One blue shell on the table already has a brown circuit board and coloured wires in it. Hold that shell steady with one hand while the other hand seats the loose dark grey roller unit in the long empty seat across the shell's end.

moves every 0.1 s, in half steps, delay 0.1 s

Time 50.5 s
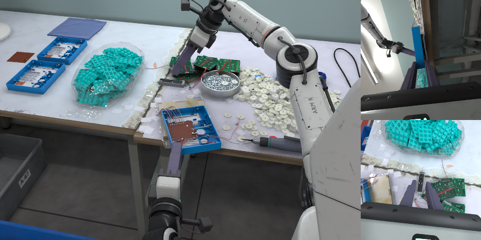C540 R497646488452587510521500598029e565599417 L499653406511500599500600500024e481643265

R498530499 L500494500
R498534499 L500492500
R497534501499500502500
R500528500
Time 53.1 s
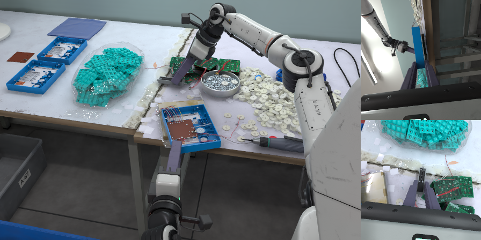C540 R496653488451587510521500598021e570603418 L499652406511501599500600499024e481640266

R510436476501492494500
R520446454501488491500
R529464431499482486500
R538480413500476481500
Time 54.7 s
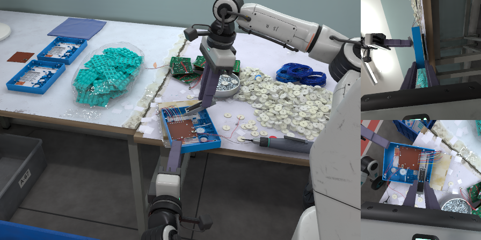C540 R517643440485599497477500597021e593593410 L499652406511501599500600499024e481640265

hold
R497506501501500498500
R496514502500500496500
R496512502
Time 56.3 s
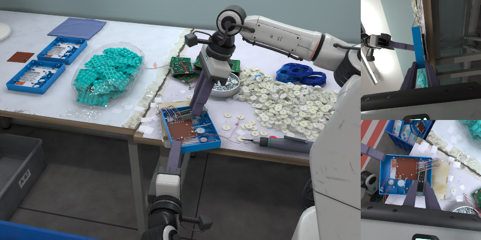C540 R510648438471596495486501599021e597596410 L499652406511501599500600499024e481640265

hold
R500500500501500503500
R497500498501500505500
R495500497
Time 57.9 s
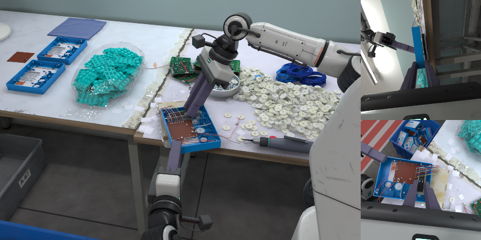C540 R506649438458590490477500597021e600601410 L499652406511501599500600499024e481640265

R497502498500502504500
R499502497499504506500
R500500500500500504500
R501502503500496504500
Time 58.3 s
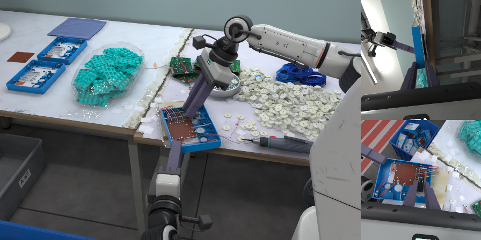C540 R506650438456589491478499598021e601601410 L499652406511501599500600499024e481640265

R502504501497498505500
R503504499498502508500
hold
hold
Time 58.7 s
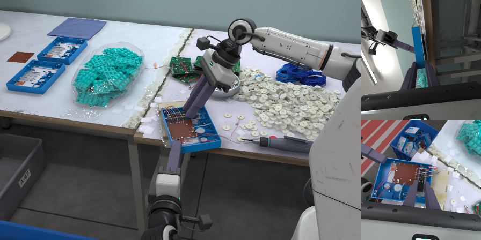C540 R506651438452587489477499597021e603602409 L499652406511501599500600499024e481640266

R500500500
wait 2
R500500500499500502510
R500500500499500502506
hold
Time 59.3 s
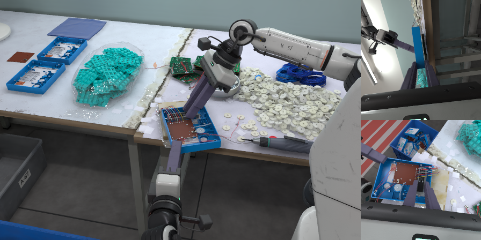C540 R506651438451587489477500597021e604602409 L499652406511501599500600499024e481640266

hold
hold
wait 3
R500494500
R501486498501500498500
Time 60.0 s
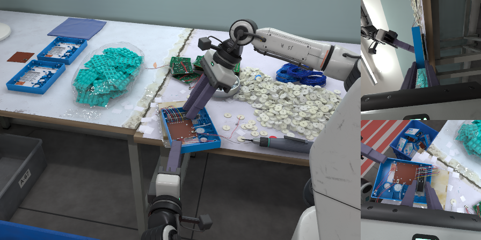C540 R506651438451586489477500597027e604602409 L499652406511501599500600499024e481640266

R501470491
R502456480500500496500
R504454458502500489500
R504462435504500486488
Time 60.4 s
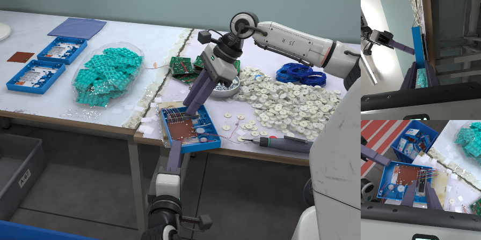C540 R506644436453587489477499597027e603600409 L499652406511501599500600499024e481640266

R508478416504500481500
R509492407505500480500
R508506409504500481500
R507516418503500483500
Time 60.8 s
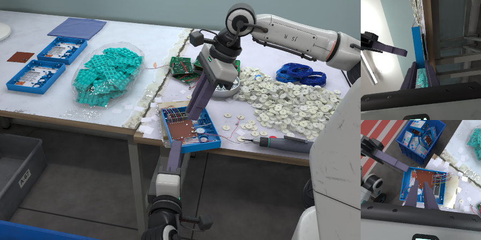C540 R507639419465593493478499597015e602593406 L499652406511501599500600499024e481640266

R505530440501498487500
R504542465500498493500
R501542487
R500534496
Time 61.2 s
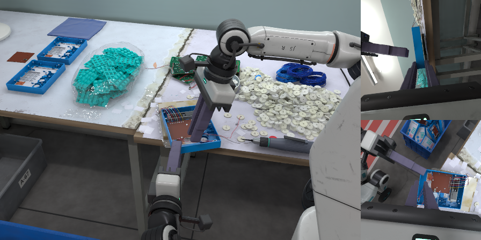C540 R509645406475597495477499597015e600589405 L499652406511501599500600499024e481640266

R498524499
R500514500
R500506500
hold
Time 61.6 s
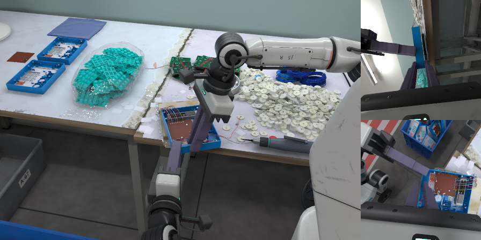C540 R509651405474597495477499597015e601591406 L499652406511501599500600499024e481640266

R500500500
R500500500500500500485
hold
hold
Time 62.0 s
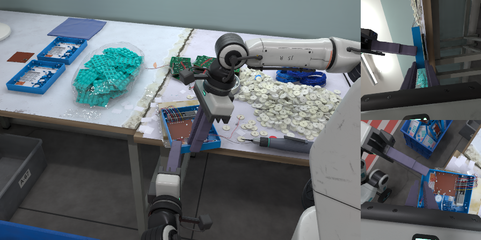C540 R509651405474597494477499597015e601591406 L499652406511501599500600499024e481640266

hold
hold
hold
L502500501502500501524
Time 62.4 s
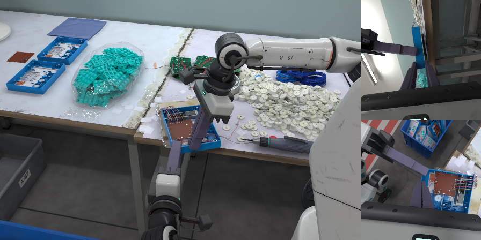C540 R509651405474597495477499597001e601591406 L499652406511501599500600499024e481640265

hold
hold
L500498500500500500500
hold
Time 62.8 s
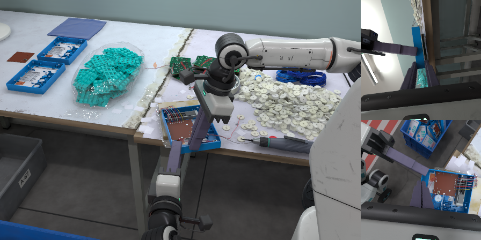C540 R509651405474596495477499597001e601591406 L499652406511500599500600500024e481641265

hold
R500498504500502500500 L500500496
R497498512 L499500486
R494498522500506500500 L497500470
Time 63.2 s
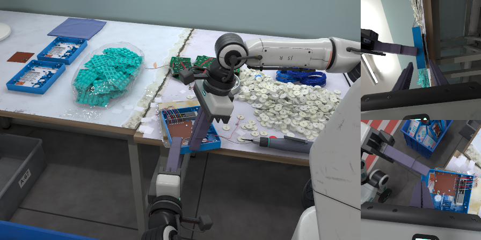C540 R509651405474596494477500597001e601591406 L499652406511500599500600500048e481640265

R491498532501508498500 L496502456
R489498538503510499500 L494500448
R488500539502510501500 L495500446
R489500538502510501500 L496498456
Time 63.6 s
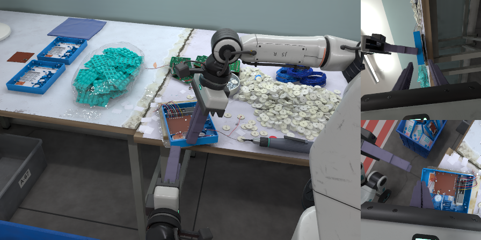C540 R507651412475597495483500599001e598591407 L498652397511500599500600500048e476636258

R490500536502510501500 L498498473
R493500528502508501500 L500500488
R494502518 L500500496
R497504510500502500500
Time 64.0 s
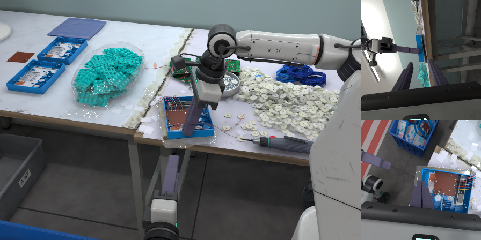C540 R505651419474597497490500599001e596592408 L497652390511500599500600500048e473634252

R500504504
hold
R500500500
hold
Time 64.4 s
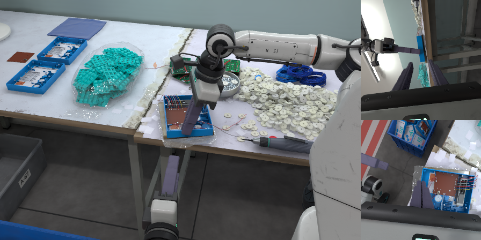C540 R504652420474597497491500600001e596592409 L497652390511500599500600500048e473634252

hold
R500500500500500500513
hold
hold
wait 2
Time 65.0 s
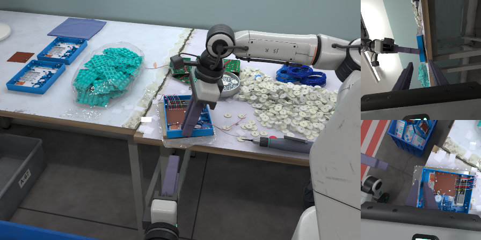C540 R504652420474597497491500600014e596592409 L497652390511500599500600500048e473634252

hold
R500496500
R500490500
R500476500
R500458500
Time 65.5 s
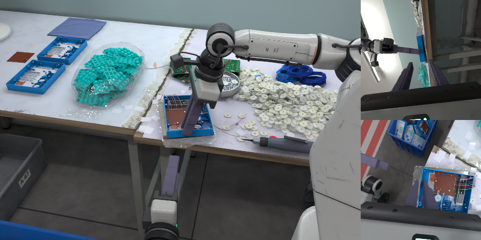C540 R504651420474597497491500600014e595592409 L497652390511500599500600500048e473634252

R500440500
R501430498
R501436498
R500454500
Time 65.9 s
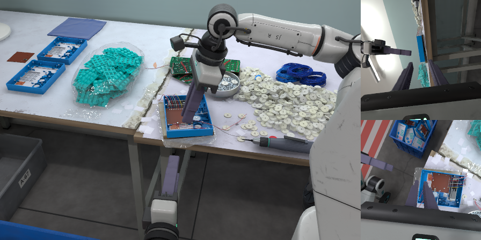C540 R504641420474597498491500600014e594588407 L497652390511500599500600500048e473634252

R500476500
hold
R500498500
hold
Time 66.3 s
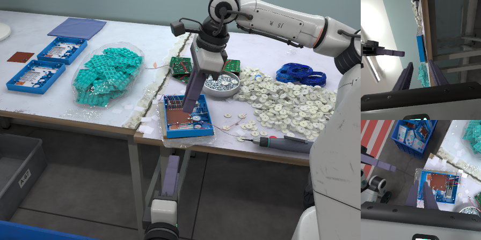C540 R504632420474597497491500600014e593586406 L497652390511500599500600500048e473634252

hold
hold
hold
hold
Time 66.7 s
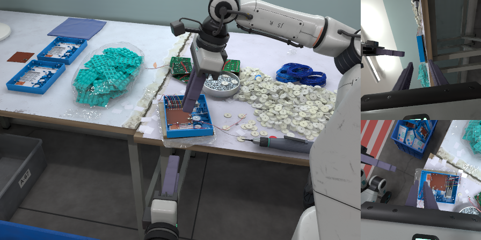C540 R504632420474597497491500600014e593586406 L497652390511500599500600500048e473634252

hold
hold
hold
hold
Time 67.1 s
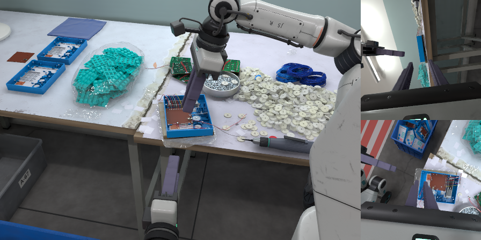C540 R504632420474597497491500600014e593586406 L497652390511500599500600500048e473634252

done
